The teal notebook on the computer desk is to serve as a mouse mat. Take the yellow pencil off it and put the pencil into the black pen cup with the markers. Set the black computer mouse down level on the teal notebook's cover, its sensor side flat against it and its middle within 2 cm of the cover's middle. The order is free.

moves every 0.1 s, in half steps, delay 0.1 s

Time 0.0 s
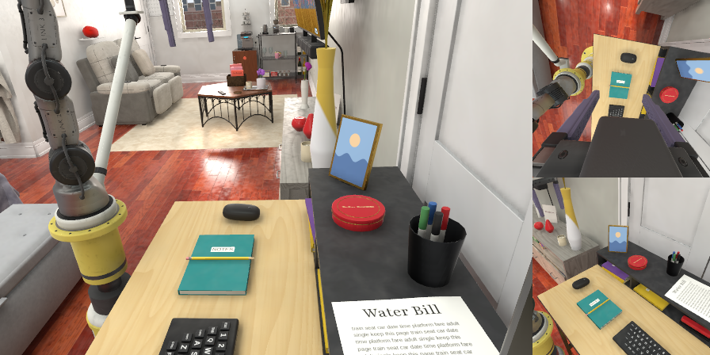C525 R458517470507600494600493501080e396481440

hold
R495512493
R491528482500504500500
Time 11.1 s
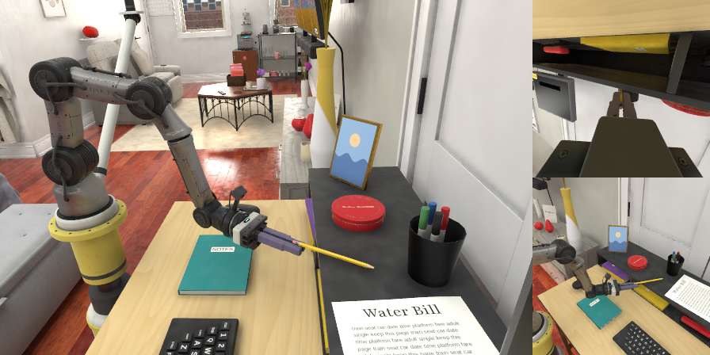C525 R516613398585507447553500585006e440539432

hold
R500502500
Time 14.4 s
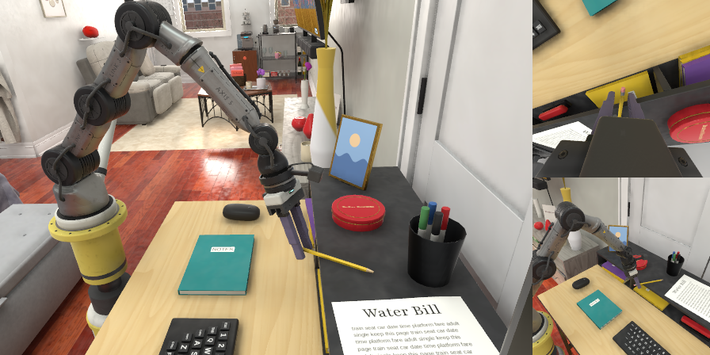C525 R517614397529594482553500585019e448504420

hold
hold
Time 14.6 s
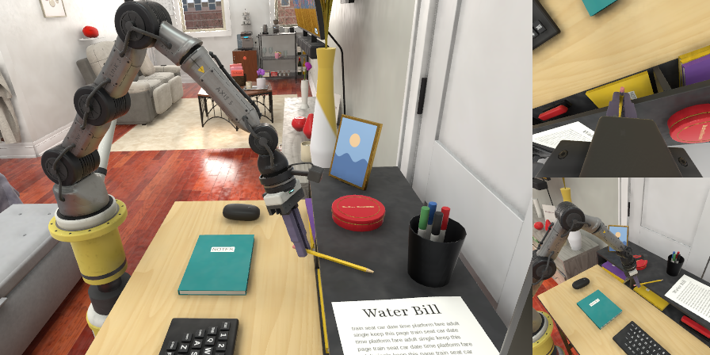C525 R517614397529594482553500585006e448504420

hold
R502480501
R503456500501502498500
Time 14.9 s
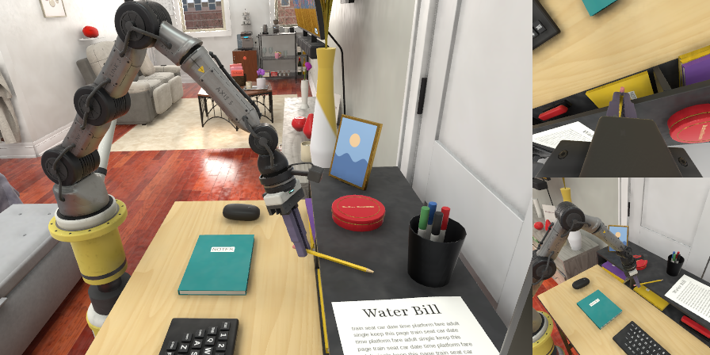C525 R517614397529594482553500585006e448504420

R505428497507510495500
R507414495511520491500
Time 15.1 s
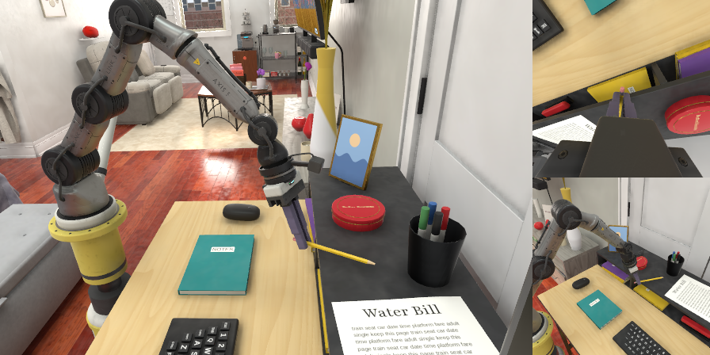C525 R517608397530594482554499584006e446502421

R511418496517530483500
R514432496524540478500
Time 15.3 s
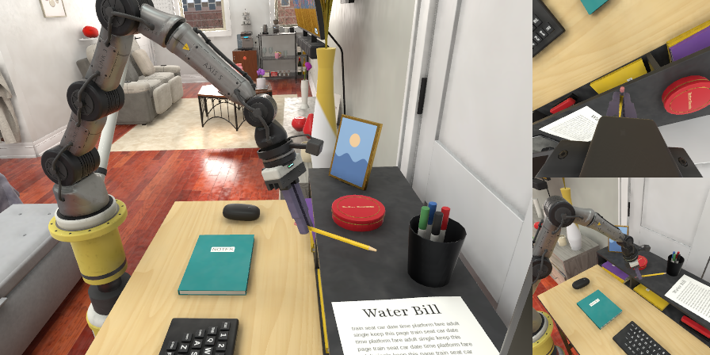C525 R518598396533593484562492578006e441498421

R515442494528544476500
R517448496532542475500
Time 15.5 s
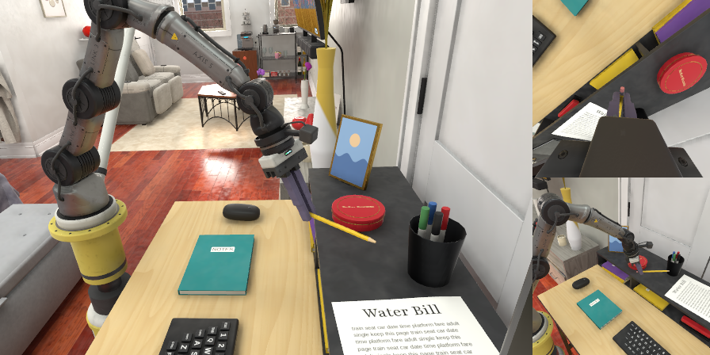C525 R520591396538591487572479566006e437496421

R518448494533540473500
R518450494535538474500
